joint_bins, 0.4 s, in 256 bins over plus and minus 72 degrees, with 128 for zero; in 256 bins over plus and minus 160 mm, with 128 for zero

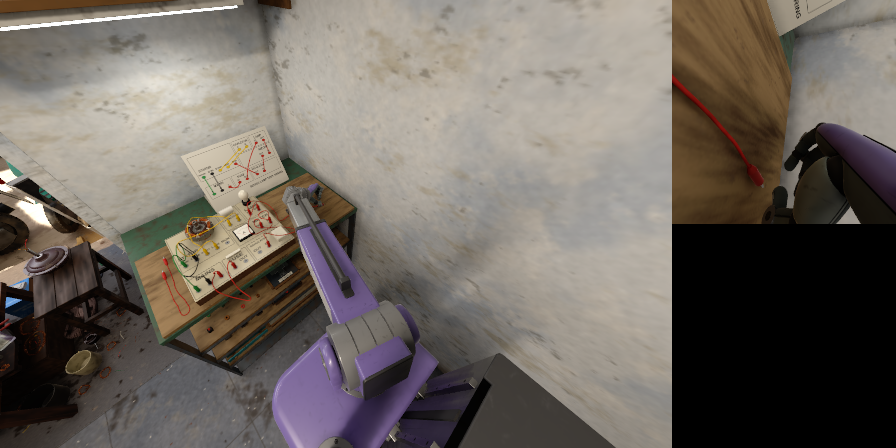R joints 19 77 149 -58 -54 27, 661 -370 904, -34 -59 -73, 83 -55 5, 7, tips 18 29 104, 18 66 105, 6 36 87, -8 31 78, -18 33 70. Torso joints 697. Base. Head -42 50. Camera 14 118 1673, 48 -43 -76, -67 -74 0

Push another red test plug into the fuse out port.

128 125 130 126 131 130 19 128 128 128 128 128 128 128 128 128 128 128 128 128 128 128 128 128 128 128 128 128
